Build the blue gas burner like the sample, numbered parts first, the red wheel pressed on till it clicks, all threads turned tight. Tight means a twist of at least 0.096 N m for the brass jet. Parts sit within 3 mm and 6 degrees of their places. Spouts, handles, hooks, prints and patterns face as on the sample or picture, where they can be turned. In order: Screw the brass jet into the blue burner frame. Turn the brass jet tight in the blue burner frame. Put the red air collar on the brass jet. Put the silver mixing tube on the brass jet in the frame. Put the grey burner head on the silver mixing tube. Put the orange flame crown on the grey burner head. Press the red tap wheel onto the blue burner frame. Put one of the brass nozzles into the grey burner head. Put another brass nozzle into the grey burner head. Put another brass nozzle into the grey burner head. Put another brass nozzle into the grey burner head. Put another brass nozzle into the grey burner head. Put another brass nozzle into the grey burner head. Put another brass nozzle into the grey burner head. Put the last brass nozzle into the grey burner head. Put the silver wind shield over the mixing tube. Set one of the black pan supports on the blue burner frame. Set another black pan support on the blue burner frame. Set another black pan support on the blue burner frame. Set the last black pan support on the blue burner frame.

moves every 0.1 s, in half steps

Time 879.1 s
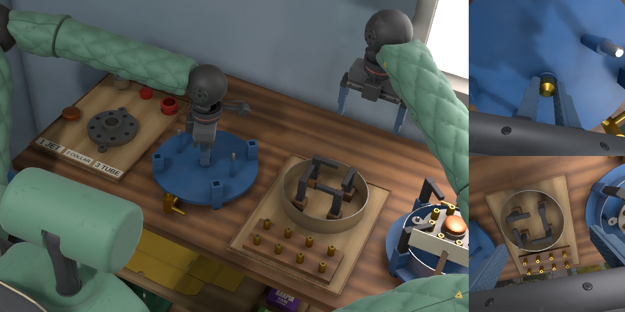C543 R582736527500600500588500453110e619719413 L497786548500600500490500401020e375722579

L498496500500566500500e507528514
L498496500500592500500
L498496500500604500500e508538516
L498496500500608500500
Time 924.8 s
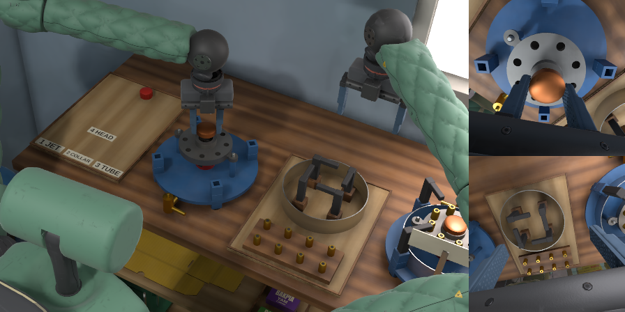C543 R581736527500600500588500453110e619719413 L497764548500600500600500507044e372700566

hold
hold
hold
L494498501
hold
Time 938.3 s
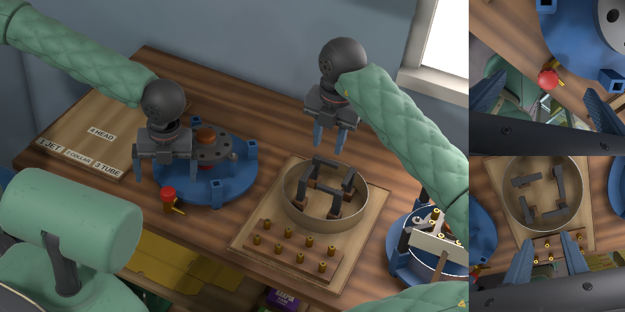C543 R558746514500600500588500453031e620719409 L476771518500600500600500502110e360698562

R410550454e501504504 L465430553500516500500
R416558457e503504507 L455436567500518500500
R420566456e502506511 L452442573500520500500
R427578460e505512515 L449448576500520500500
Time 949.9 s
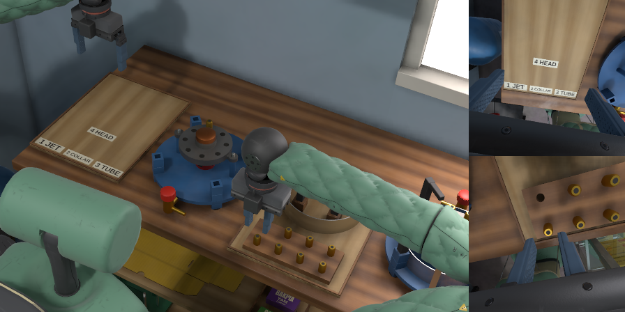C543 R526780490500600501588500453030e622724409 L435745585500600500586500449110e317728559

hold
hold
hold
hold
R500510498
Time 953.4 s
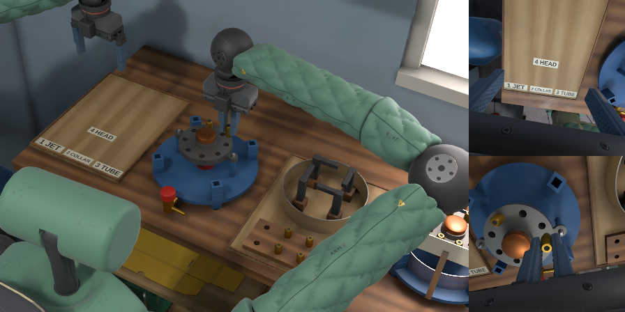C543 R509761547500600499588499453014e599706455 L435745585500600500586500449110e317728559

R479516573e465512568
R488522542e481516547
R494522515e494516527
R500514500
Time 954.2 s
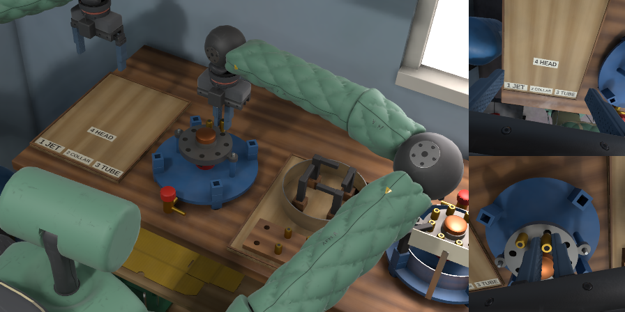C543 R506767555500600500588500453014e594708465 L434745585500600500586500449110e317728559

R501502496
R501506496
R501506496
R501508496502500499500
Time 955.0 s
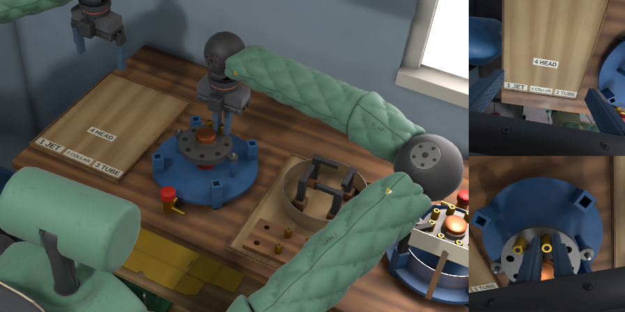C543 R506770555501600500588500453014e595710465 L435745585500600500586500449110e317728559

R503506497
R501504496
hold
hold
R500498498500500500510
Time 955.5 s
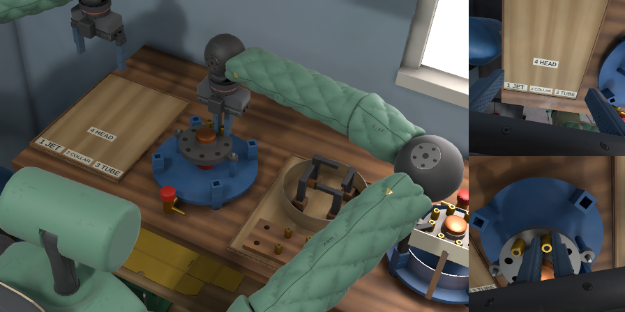C543 R506771555501600500588500453014e595710465 L435745585500600500586500449110e317728559

R500498498500500500509
hold
hold
R501488496
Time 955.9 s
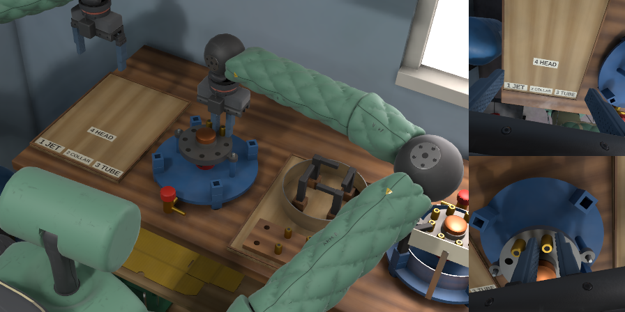C543 R506772555501600500588499453023e595710466 L435745585500600500586500449110e317728559

R501470496
R507460487502500500507e498488491
R517460471e510490476
R533468446e527498455
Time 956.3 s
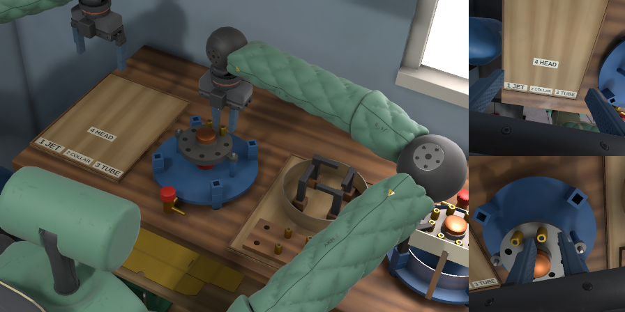C543 R508765552501600501588500453030e596708461 L435745585501600500586500449110e317728559

R547478423e542508436
R557490409e551516424
R560498405e552522418
R559502407498500500500e550526417
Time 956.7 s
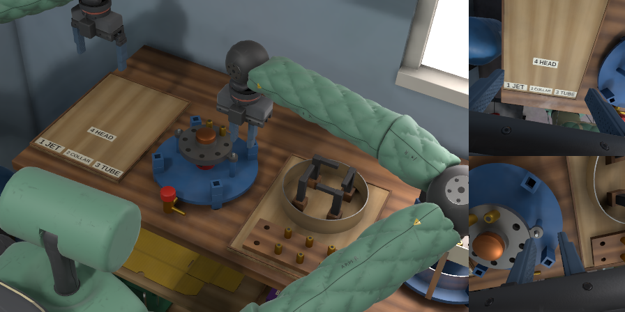C543 R519763535500600501588500453030e607709443 L435745585500600500586500449110e317728559

R557508407e551532415
R560514405e550538411
R557518407e546544410
R557526407e543550407
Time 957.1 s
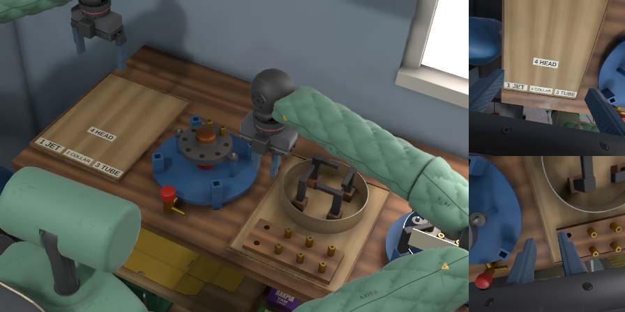C543 R531766515501600501588500453030e617717423 L435745585501600500586500449110e317728559

R556534411e540554409
R552544420e536558418
R540550435e528552435
R525548457
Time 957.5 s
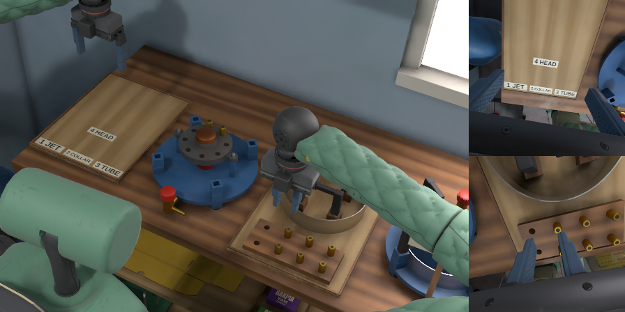C543 R541775498500600501588500453030e624728404 L435745585500600500586500449110e317728559

R514538477
R504522491
hold
hold
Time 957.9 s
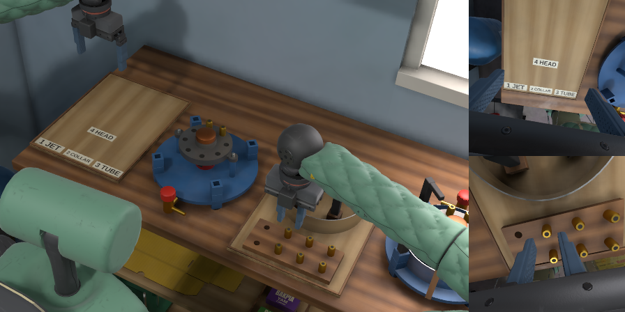C543 R543781495501600500588500453030e626732401 L435745585500600500586500449110e317728559

R499498498
hold
R500504498500500502500
R500514500
R500528498
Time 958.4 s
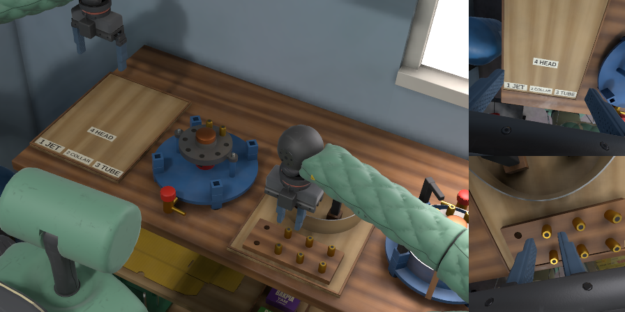C543 R543782495500600500588500453030e626733401 L435745585500600500586500449110e317728559

R500538498
R500536498e504512507
R500526498e501504506
R500514498e501504506
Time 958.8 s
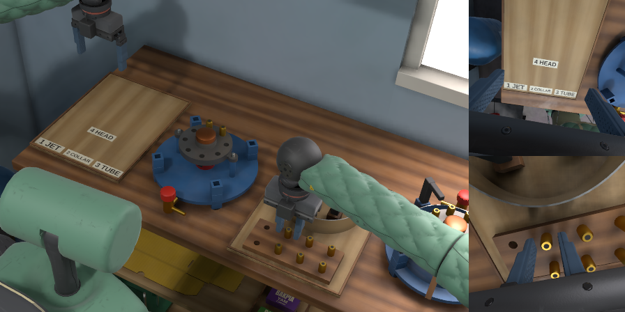C543 R543790495500600500588500453030e627735401 L435745585500600500586500449110e317728559

hold
hold
R500498498500500500470
hold
hold
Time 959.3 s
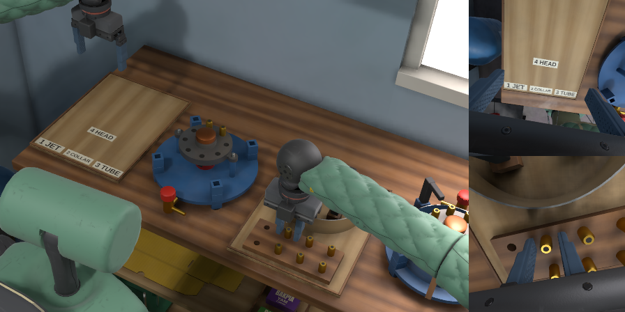C543 R543791495500600500588500453022e627736401 L435745585500600500586500449110e317728559

hold
hold
hold
R499494498
R498480500
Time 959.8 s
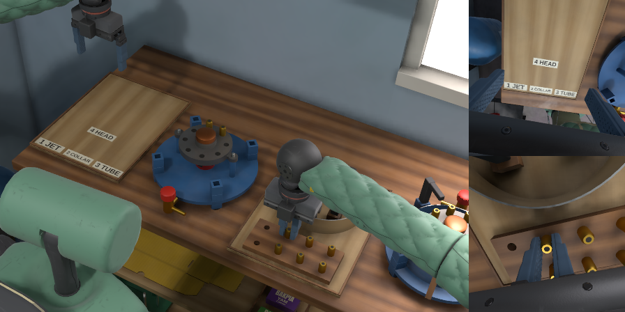C543 R543790495500600500588500453014e627735401 L435745585500600500586500449110e317728559

R498462500
R490448506
R478440515
R460438532e476448556
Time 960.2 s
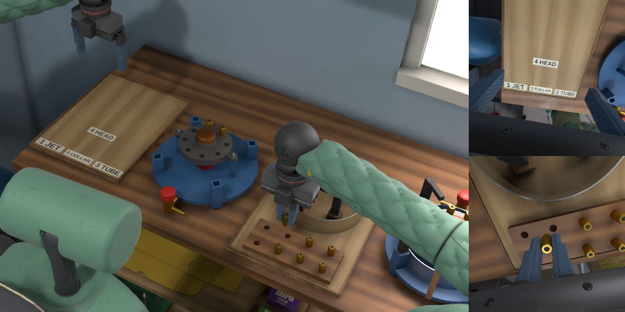C543 R540779498500600500588500453014e625731404 L435745585500600500586500449110e317728559

R442442544e468438575
R430450551e462440590
R427456555e459446595
R427464557e457452595
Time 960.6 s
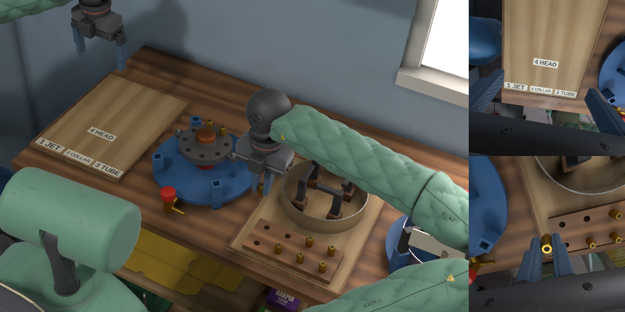C543 R526769510500600500588500453014e618718420 L435745585500600500586500449110e317728559

R425468558e453456596
R423474558e451460593
R422476560e447462594
R422480560e443468593
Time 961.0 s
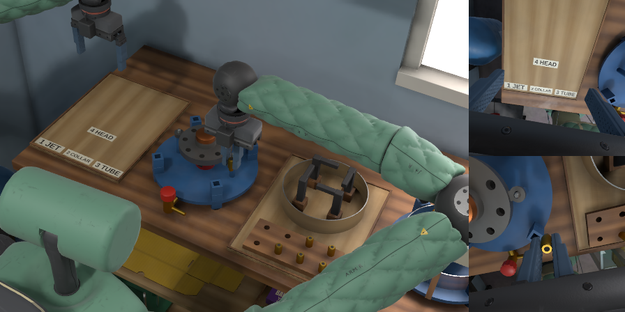C543 R510764523500600499588500453014e607708440 L435745585500600500586500449110e317728559

R422482560e441474591
R422488560e438480590
R425494556e439484584
R435502548e448492574
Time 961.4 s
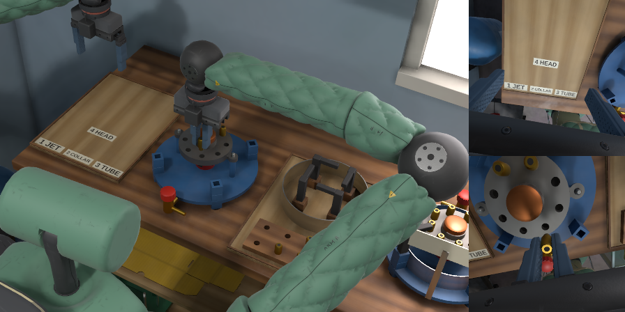C543 R493763536500600499588500453014e594702457 L434745585500600500586500449110e317728559

R450508539e459498562
R470514524
R488516507
R499510498
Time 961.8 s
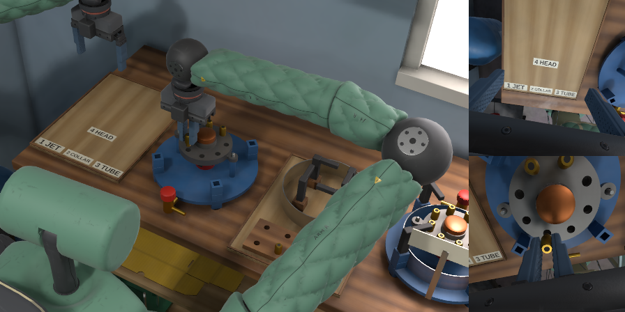C543 R487766541500600500588500453014e588701466 L435745585500600500586500449110e318728559

R501502496
hold
hold
hold
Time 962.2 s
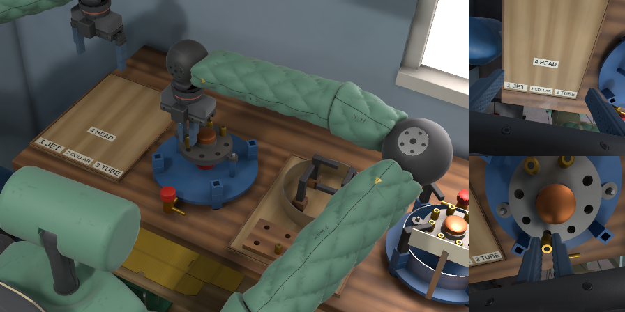C543 R487766541500600500588500453014e588701466 L434745585500600500586500449110e317728559

R500500498
R500504498502500499500
R501508496
R501508496
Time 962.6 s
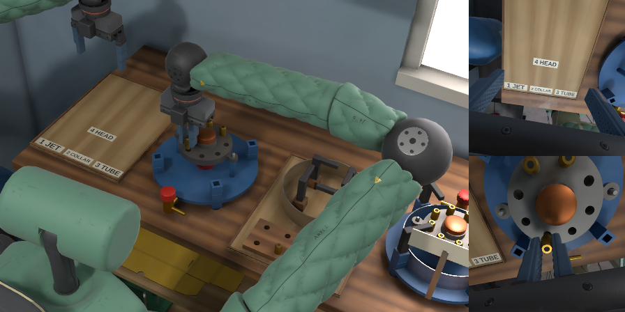C543 R487768541501600501588500453014e588701466 L435745585500600500586500449110e317728559

R500508498
R500506498
R501506496
R501508496
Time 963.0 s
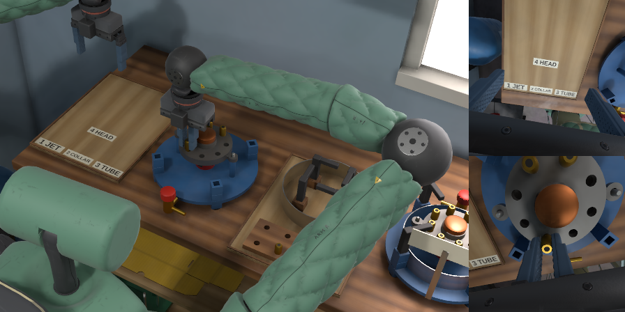C543 R487770541501600501588500453014e589702467 L435745585500600500586500449110e317728559

R500508498
R500506498
R500504498
hold
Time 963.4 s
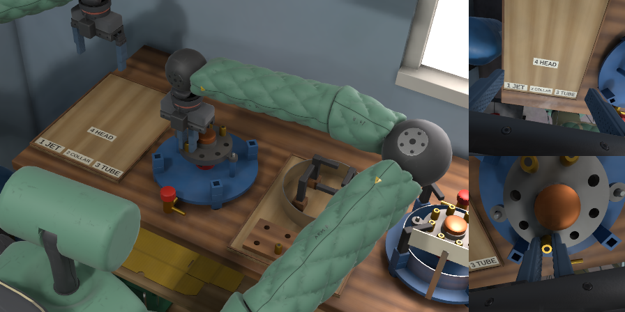C543 R487772541501600501588500453014e589703467 L435745585500600500586500449110e317728559

hold
R500498498500500500510
R500498498500500500509
hold
hold
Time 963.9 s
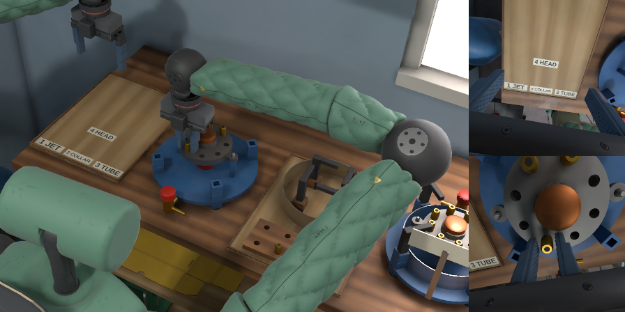C543 R487772541501600501588500453023e589703468 L435745585500600500586500449110e317728559

R501488496
R501470496e495492497
R509460490500500500507
R520464476
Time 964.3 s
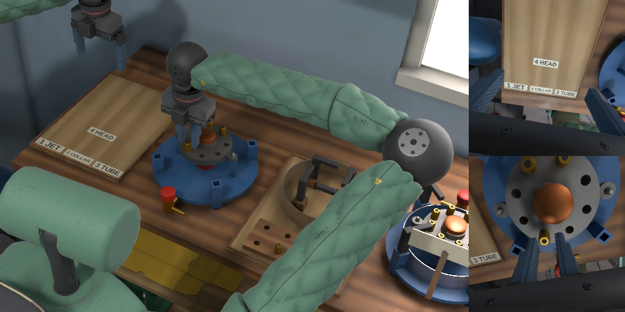C543 R488766540501600500588500453030e588701465 L434745585500600500586500449110e318728559

R537474457
R556482439e547510441
R565490427e554514429
R568496422e558522421
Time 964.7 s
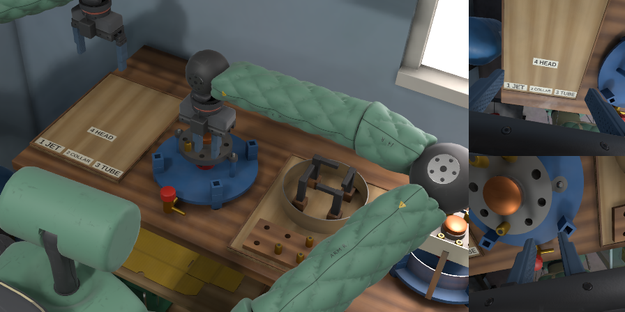C543 R500763527500600501588500453030e598702452 L435745585500600500586500449110e318728559

R567504424e557530423
R569508424e558536419
R570510422e557540417
R568512422e553542416
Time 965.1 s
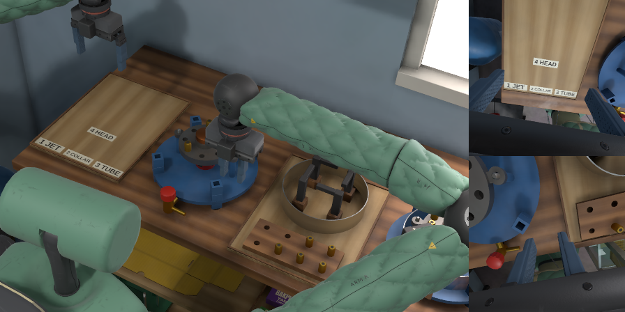C543 R514766510500600501588500453030e610709433 L435745585501600500586500449110e317728559

R570516422e550548411
R567520425e546552412
R567526425e544558410
R565530427e540560409
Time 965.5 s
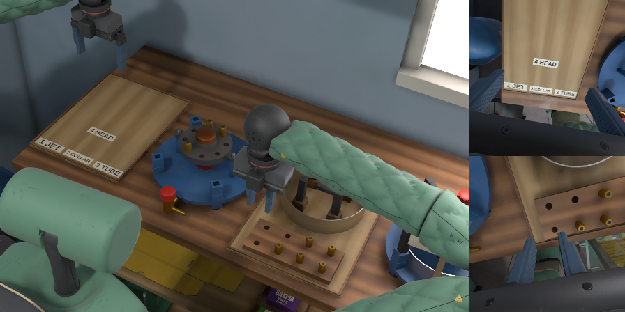C543 R528771495500600501588500453030e620719412 L435745585501600500586500449110e317728559

R556536435e533560422
R548540446e526558434
R531536464498500501500e518544459
R515528481
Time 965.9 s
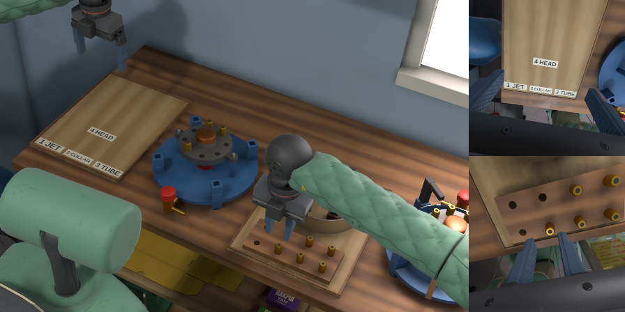C543 R537779485499600500588501453030e625731396 L435745585500600500586500449110e317728559

R506518493
hold
R499500498
hold
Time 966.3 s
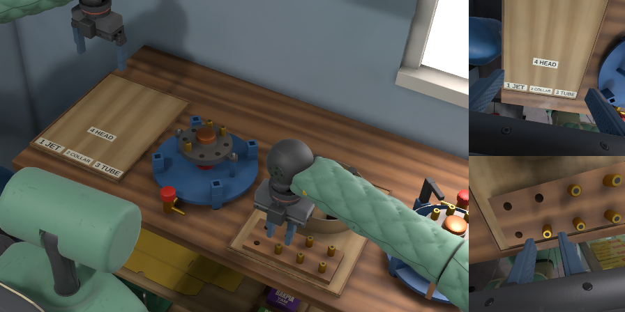C543 R537781484500600500588500453030e626732395 L435745585500600500586500449110e317728559

hold
R500508498
R500520498
R500534498
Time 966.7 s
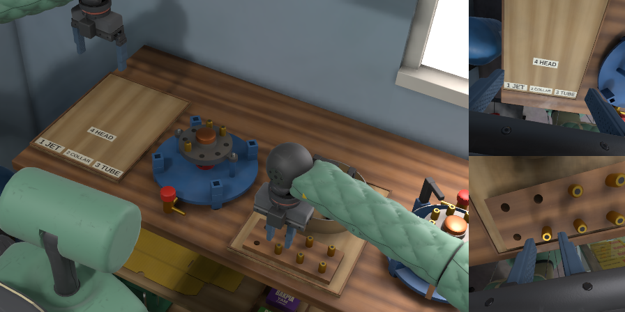C543 R537784484500600500588500453030e626734396 L435745585500600500586500449110e317728559

R500540498
R500532498e503510507
R500520498
R499508498
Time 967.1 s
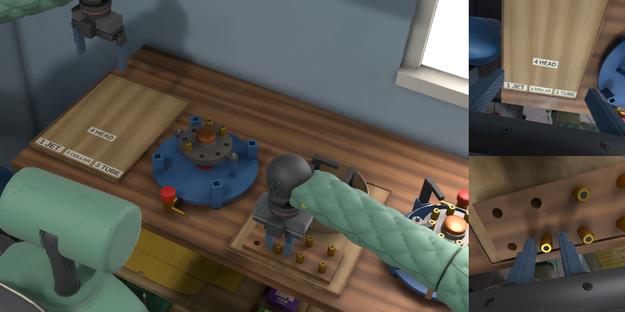C543 R538791484500600500588500453030e627736396 L435745585500600500586500449110e317728559

hold
hold
R500496498500500500470
hold
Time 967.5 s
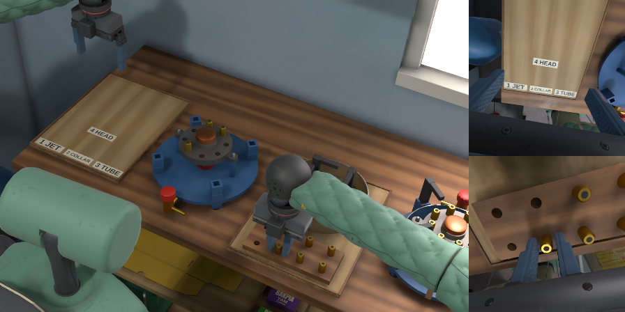C543 R538791484500600500588500453015e627736396 L435745585500600500586500449110e317728559

hold
hold
R498496500
R498480500
R498462500
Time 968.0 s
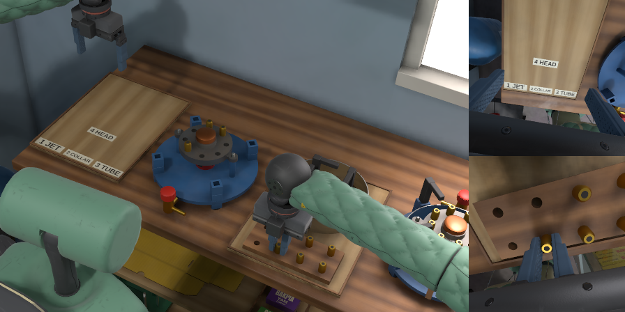C543 R537789484500600500588500453014e627736396 L435745585500600500586500449110e317728559

R492446508
R481436520e486460534
R463434543e477442562
R449438560e469434585
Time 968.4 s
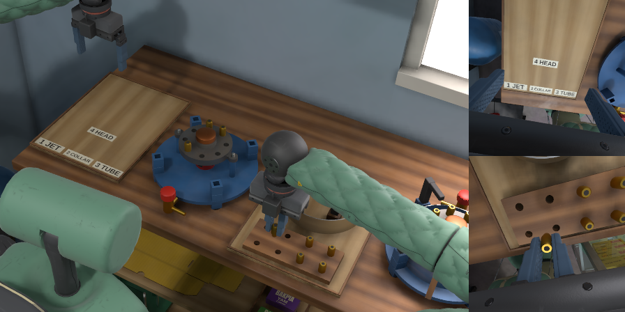C543 R534777489500600500588500453014e624727402 L435745585500600500586500449110e317728559

R438446572e461434602
R435456573e459442601
R435464573e455450602
R433466576502500500500e453454604
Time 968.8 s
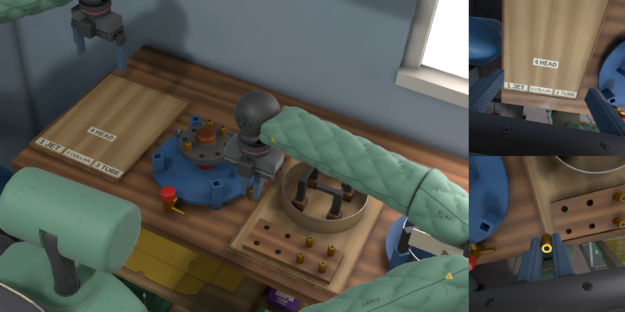C543 R520768505500600499588500453014e615713423 L435745585500600500586500449110e317728559

R432472578e449462603
R434478579e447468601
R434484581e443472600
R434490577e442478595
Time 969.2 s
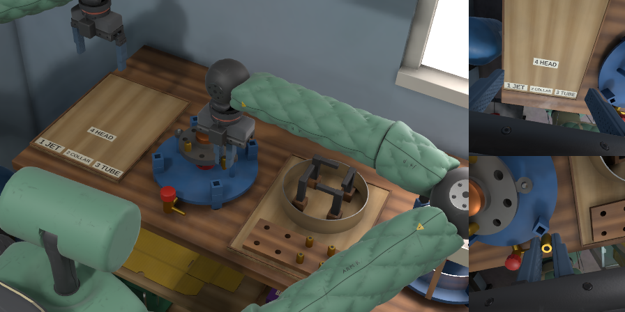C543 R506763523500600499588500453014e603705444 L435745585500600500586500449110e317728559

R440498570e446488588
R452506554e458498572
R471516534
R489518514
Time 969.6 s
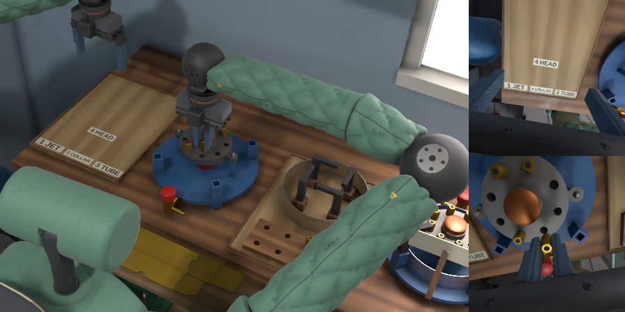C543 R496765536500600500588500453014e595703458 L435745585500600500586500449110e318728559

R498512501
hold
hold
hold
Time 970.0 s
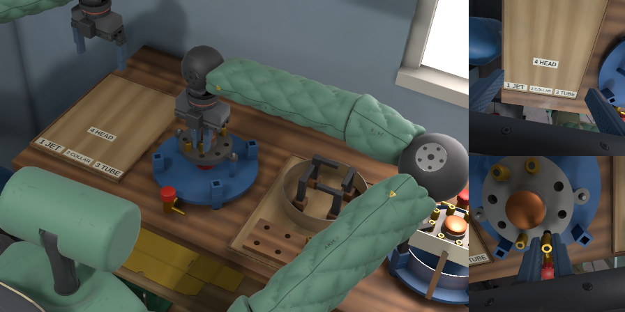C543 R495767536500600500588500453014e595703459 L435745585500600500586500449110e317728559

R501498496
R501502496
R501506496
R501508496
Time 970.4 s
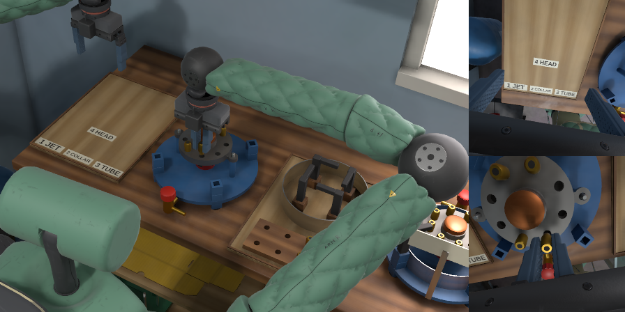C543 R495768536500600500588500453014e595704459 L435745585500600500586500449110e317728559

R500506498502500499500
R500506498
R501506496
R501508496
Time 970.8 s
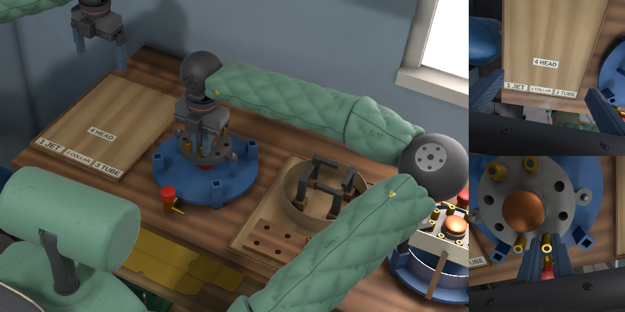C543 R495770536501600501588500453014e595704460 L435745585500600500586500449110e317728559

R500508498
R500508498
R500504498
hold
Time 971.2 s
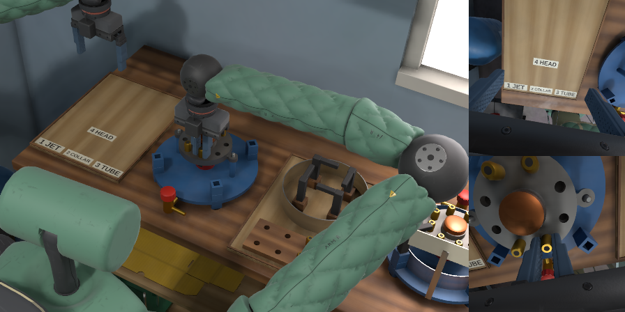C543 R495771536501600501588500453014e595705460 L435745585500600500586500449110e317728559

hold
R501498496500500500510
R501498496500500500509
hold
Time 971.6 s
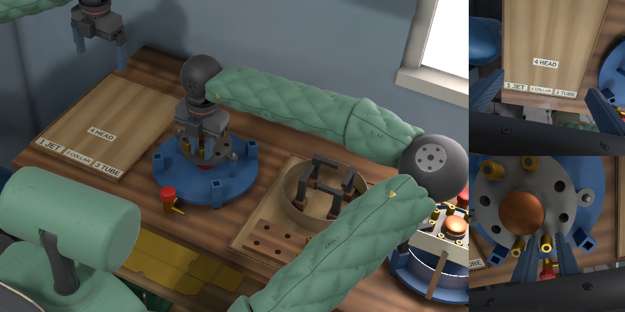C543 R495772536501600501588500453023e595705460 L435745585500600500586500449110e317728559

R500498498
R500488498e495498503
R500470498e494492499
R508460492500502500507e500492490
R523462481500504500500e512496476
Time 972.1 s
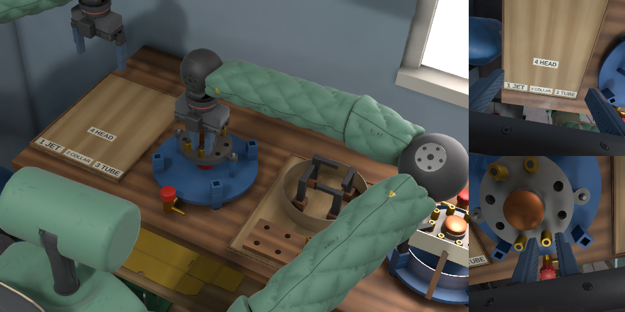C543 R495767536501600501588500452023e595703458 L435745585500600500586500449110e317728559

R543474465500506500500e529506457
R565482450500508500500e546516437
R576492440500510502500e552522426
R581498435500512500500e554528420
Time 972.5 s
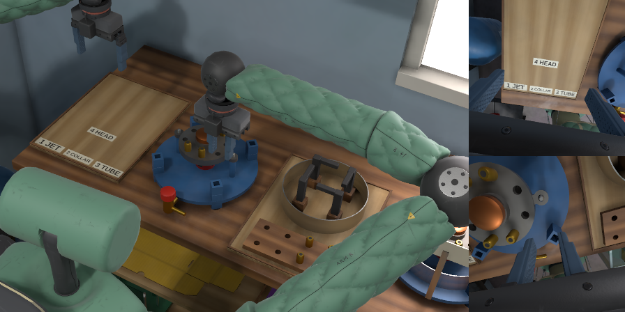C543 R508763526500600501585500447030e603705444 L435745585500600500586500449110e318728559

R581504435500514500500e552534418
R579506436498514500500e549534415
R581508437498514500500e547540413
R581512437500514500500e545548414
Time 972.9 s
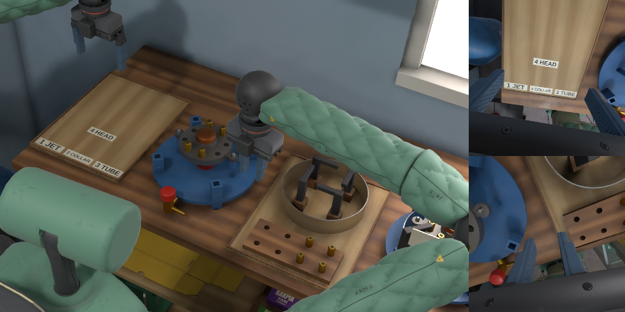C543 R525765513500600500579500439030e614712424 L435745585501600500586500449110e317728559

R581518437500514500500e541552413
R579520436500514500500e535552414
R578524438498514500500e535558412
R575530442498514500500e530560417
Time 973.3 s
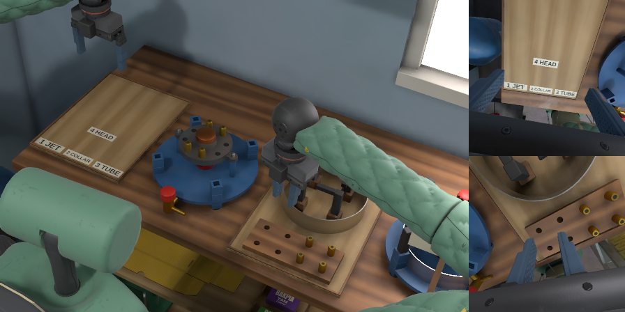C543 R542770499500600500572500431030e622723403 L435745585500600500586500449110e317728559

R566536448500512500500
R554540455500510500500
R538538470
R518530484499504498500
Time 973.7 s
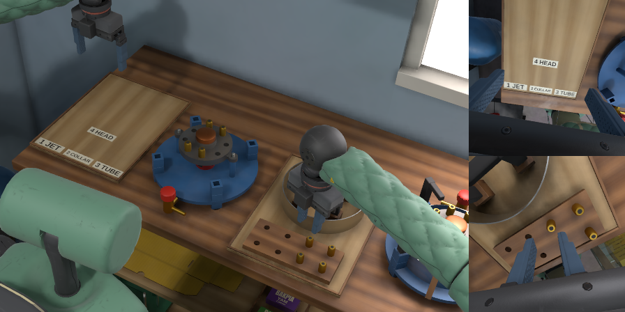C543 R553778490499600500567501426030e626736388 L435745585500600500586500449110e317728559

R505516495
hold
R499500498
R499498498
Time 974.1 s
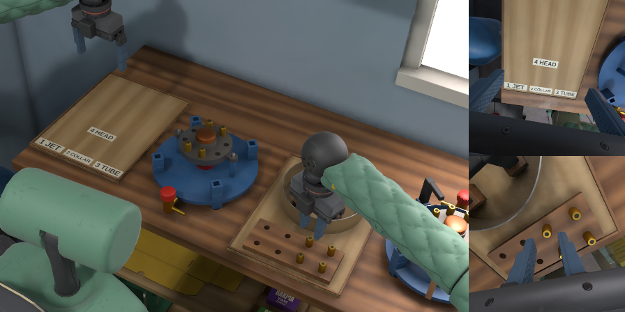C543 R554781490500600500567500425030e627737388 L435745585500600500586500449110e317728559

hold
R500504500
R500514498
R500526498e504506501
